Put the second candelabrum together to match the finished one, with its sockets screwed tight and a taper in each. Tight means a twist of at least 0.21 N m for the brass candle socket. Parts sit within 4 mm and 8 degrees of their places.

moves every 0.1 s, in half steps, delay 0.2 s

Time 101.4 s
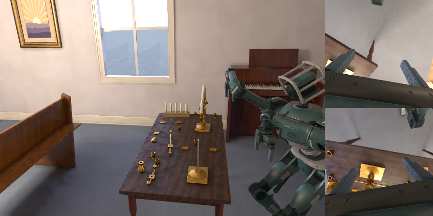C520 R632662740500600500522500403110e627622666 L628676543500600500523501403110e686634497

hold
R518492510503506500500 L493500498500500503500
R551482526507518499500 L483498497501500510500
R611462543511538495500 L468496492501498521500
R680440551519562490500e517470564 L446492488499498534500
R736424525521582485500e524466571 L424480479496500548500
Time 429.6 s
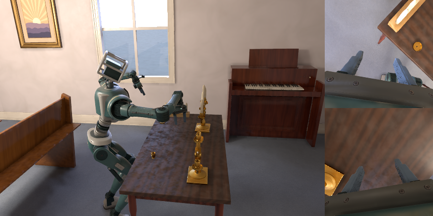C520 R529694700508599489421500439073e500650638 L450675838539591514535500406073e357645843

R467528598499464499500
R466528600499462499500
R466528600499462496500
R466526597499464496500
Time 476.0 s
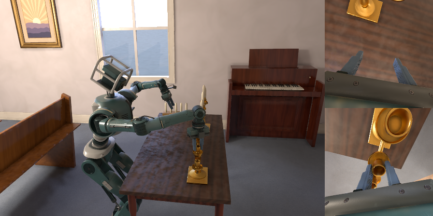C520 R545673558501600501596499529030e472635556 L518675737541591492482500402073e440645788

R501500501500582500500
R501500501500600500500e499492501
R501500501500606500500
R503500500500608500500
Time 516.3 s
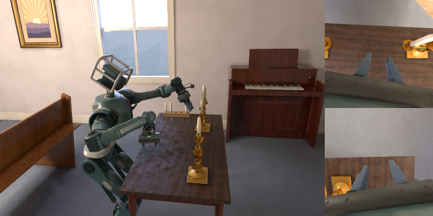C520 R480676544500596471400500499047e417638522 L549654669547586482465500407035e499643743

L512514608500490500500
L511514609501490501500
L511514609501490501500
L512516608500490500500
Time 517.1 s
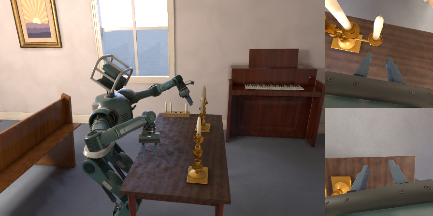C520 R480676545500596471400500499047e417638522 L554661717549586489479500402035e479649771

L510516608500490500500
L510518608500488500500
L510520608500490500500
L507520608500490500500
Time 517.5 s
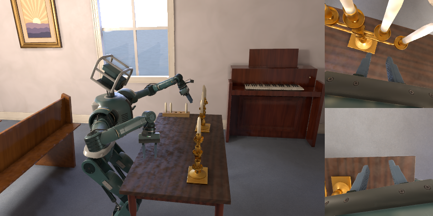C520 R480676544500596471400500499047e417638522 L556665742550586493486500401035e468649778

L504522608500490500500
L501526608501492499500
L500530606501492499500
L498530605500492500500
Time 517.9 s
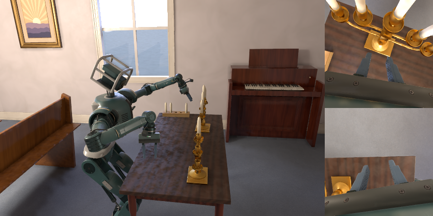C520 R480676544500596471400500499047e417638522 L557670769550586497494500400035e461649782

L496530605500492500500
L496532605501492501500
L496532605501494501500
L497534603500494500500e504498499
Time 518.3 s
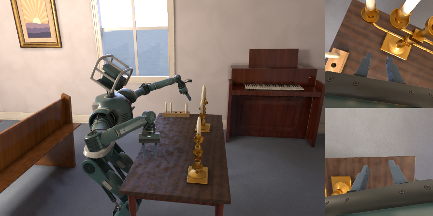C520 R480676544500596471400500499047e417638522 L557676789550587499500500400035e458650784

L496534605501492499500
L496530602501492499500
L497528598501492499500
L500522581
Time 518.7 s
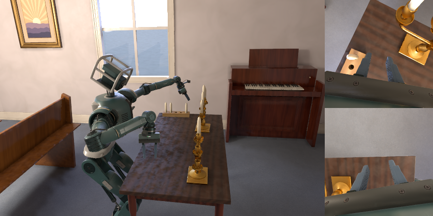C520 R480676545500596471400500499047e417638522 L555683812550587502505500400035e461650782

L501516555503496500500
L500508528
L500502511500498500500
hold
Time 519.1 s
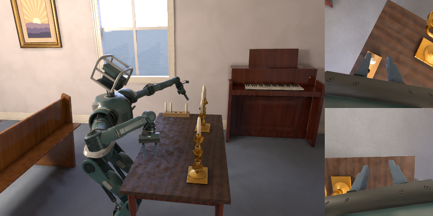C520 R480676545500596471400500499047e417638522 L555688827550587504508500400035e471649777

hold
hold
L500516500
L499534501
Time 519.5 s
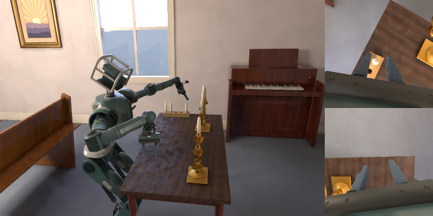C520 R480676544500596471400500499047e417638522 L555688828550587504509500400035e471649776

L499550501
L497562500
L497562500
L499552501
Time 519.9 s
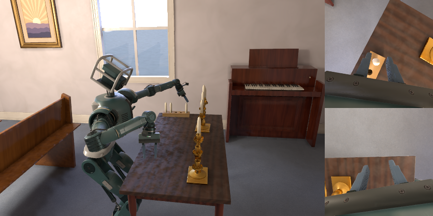C520 R480676544500596471400500499047e417638522 L554699828550587504509500400035e470653777

L500542500
L500530500
L500516500501500501500
hold
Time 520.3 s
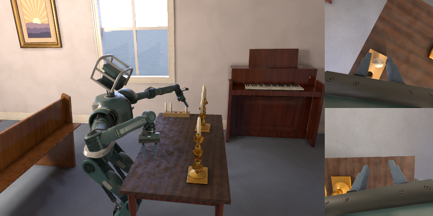C520 R480676545500596471400500499047e417638522 L554708829550586504509500400035e471657776

hold
hold
L499500501500500500465
hold
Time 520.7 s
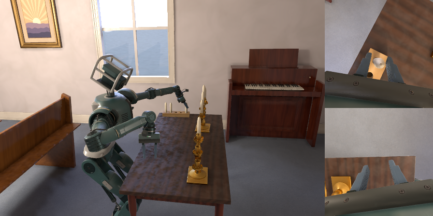C520 R480676545500596471400500499047e417638522 L554709828549587505509501400035e471657776

L500500500
hold
hold
hold
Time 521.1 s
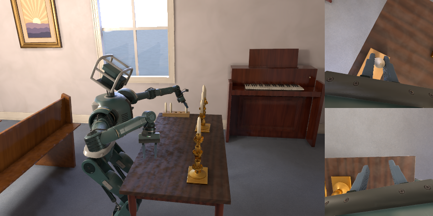C520 R480676545500596471400500499047e417638522 L554709829549587505509501400019e471657776

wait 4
L500492500
L500478500
L499452499
L497424494
L490424481500502500500
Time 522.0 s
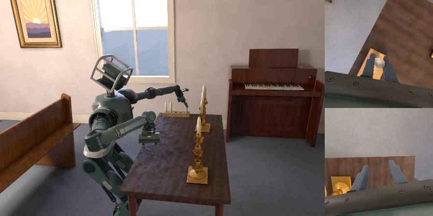C520 R480676545500596471400500499047e417638522 L554706828549587505508501400019e470655777

L484452460499504501500
L477478444499504501500
L471484433499506501500
L466480416497508503500
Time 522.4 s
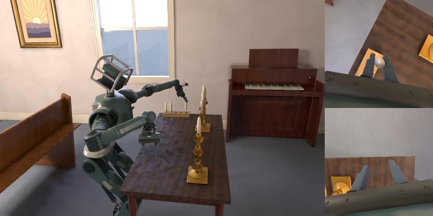C520 R480676545500596471400500499047e417638522 L551692821549587504507501400019e458651783

L462480403497508503500
L459482398497508503500
L458480399499510504500
L459480400499510504500
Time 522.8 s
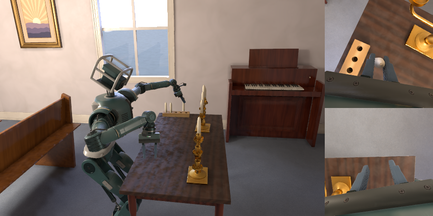C520 R480676545500596471400500499047e417638522 L543687801548588501501501400019e443645788

L461480399497508503500e465486504
L461478399499508501500e472492502
L461478399500510503500
L461478399499510504500
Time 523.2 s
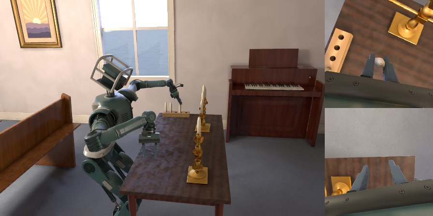C520 R480676544500596471400500499047e417638522 L535684781546589498496500400019e435641789

L461478399499508504500
L461478399500508503500
L462478403499508501500
L466480408497508503500
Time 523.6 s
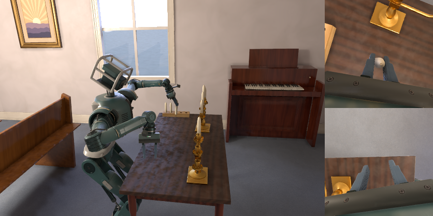C520 R480676545500596471400500499047e417638522 L525678757544590496488501401019e433640789

L470482420499508504500
L478486440500506503500
L486492463500504500500
L495496483
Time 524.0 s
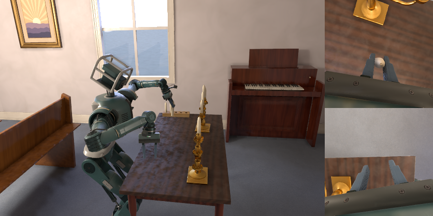C520 R480676544500596471400500499047e417638522 L519675741542591493484500401019e438642789

hold
hold
hold
B499498495
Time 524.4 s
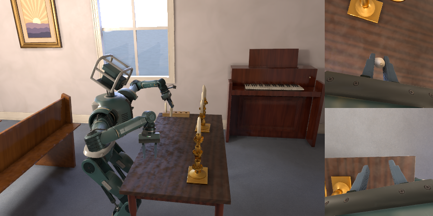C520 R480676545500596471400500499047e417638522 L517674737542590493483500402019e439642788

B498492485
B496486474
B493480463
B491475453
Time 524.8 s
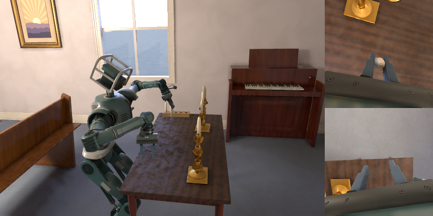C520 R472676537499596471400500505047e410638519 L520674727541591490477500403019e443642784

B490471445
B489469439
B488467436
B488467435
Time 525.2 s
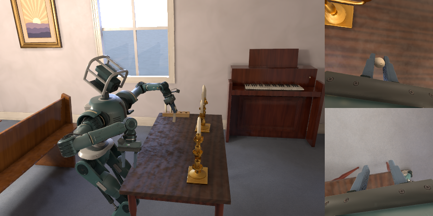C520 R447676518494596471402500520047e381638509 L523674699539591484463500407019e456642765

B489467436
B489469440
B490472446
B492477455
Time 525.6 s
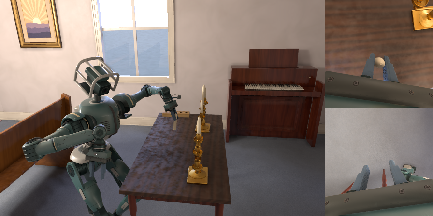C520 R411676500489596473408500538047e344638504 L521674662536591477445500416019e468642740

B494482464
B496487475
B498493486
hold
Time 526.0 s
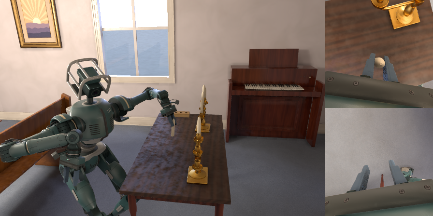C520 R387676492486596475413500549047e323638504 L516674641533590473436500423019e473642725

hold
hold
hold
hold
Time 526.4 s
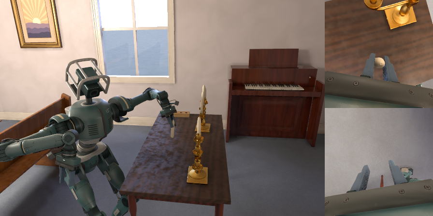C520 R387676492486596474413500549047e322638504 L516674641533590473436500423019e473642724

hold
L500496489
L500490472
L504482446499500499500
L505476425
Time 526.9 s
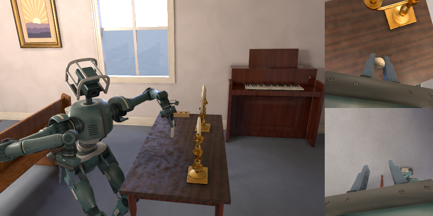C520 R387676492486596474413500549047e321638504 L516674639533590473436500423019e477644722

L506472411500500497500
L504470404
L503470402497500497500
L506470402497500497500
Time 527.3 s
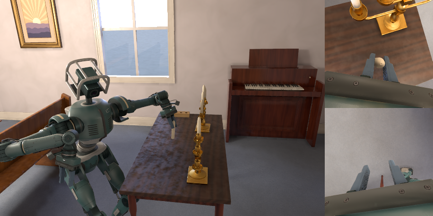C520 R387676492486596474413500549047e322638504 L517668622533590472435500424019e493652701

L510470404e538492393
L513472404497500497500e527474407
L517474403e518468413
L523474406497500497500
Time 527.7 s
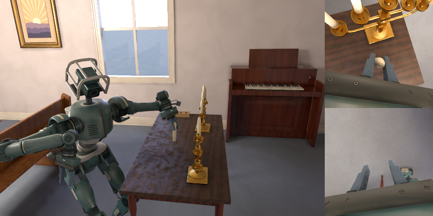C520 R387676492486596474413500549047e322638504 L518662600534589471436500423019e502651677

L528478406497500497500
L534482406497500497500
L540482406497500497500
L542482409497502497500
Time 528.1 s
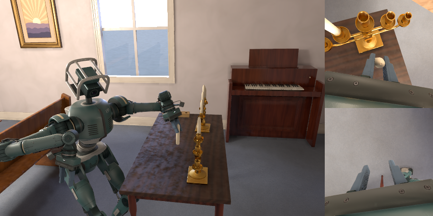C520 R387676492486596474413500549047e321638504 L525656577536589470436500423019e503646657

L544484410496502496500
L545486409
L544490413497500497500
L539494423497500497500
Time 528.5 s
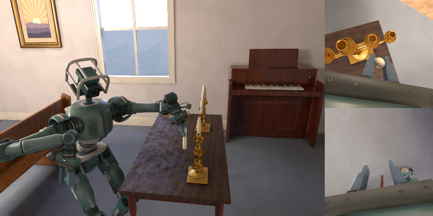C520 R387676492486596474413500549047e321638504 L533653559537588469435500424019e499640638

L531502448
L519508471497500497500
L511506489
hold
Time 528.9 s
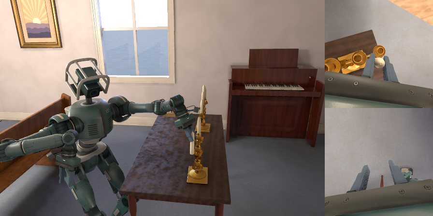C520 R387676492486596474413500549047e321638504 L539653545538587469436500423019e493635625

hold
hold
L503502494
L509504486
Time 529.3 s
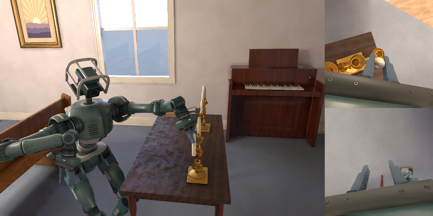C520 R387676492486596475413500549047e321638504 L540653544538587468436500424019e493636625

L516508476
L519510471
L514512478
L507510487
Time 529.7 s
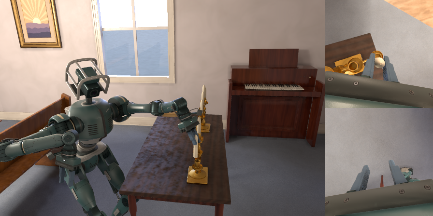C520 R387676492486596474413500549047e321638504 L543655539538587468436500424019e488633618

L504506496
hold
hold
L500500500
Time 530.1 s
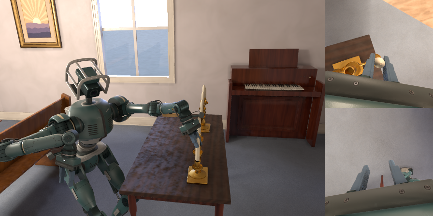C520 R387676492486596475413500549047e321638504 L544657538538587468436500424019e486633616

hold
L500502500
L499506499
L500510500
L500510500
L500510500
L500510500
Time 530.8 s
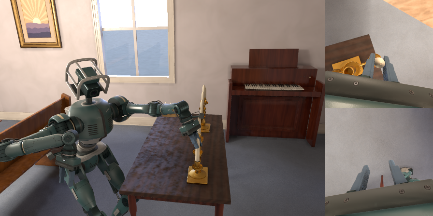C520 R387676492486596475413500549047e321638504 L544658537538587468436500424019e487634616

L500512500
L500510500
L500510500
L500510500
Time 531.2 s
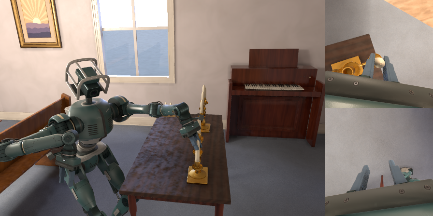C520 R387676492486596475413500549047e321638504 L544661537538587468436500424019e488636617

L500510500
L500510500
L500510500
L500508500
